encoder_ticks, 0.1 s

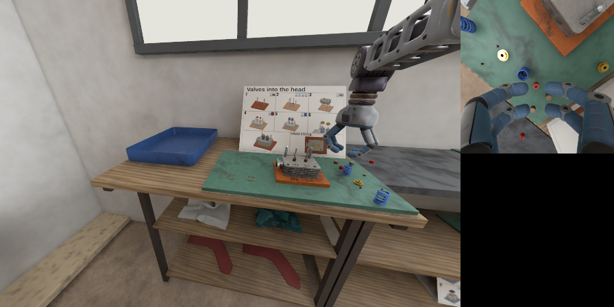R joints 8 17 81 0 84 -56, 820 -70 67, -2 1 -100, 66 75 -1, 22, tips 18 -19 131, 18 19 130, -18 19 131, -18 -19 131. Torso joints 55. Base. Camera 314 207 261, 90 17 -40, 18 -98 0
2136,2237,2971,2053,3000,1410,22,18,-19,131,18,19,130,-18,19,131,-18,-19,131,55,0,0,2048

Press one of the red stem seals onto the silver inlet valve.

2151,2246,2984,2051,2969,1534,22,18,-19,131,18,19,131,-18,19,131,-18,-19,131,55,0,0,2048
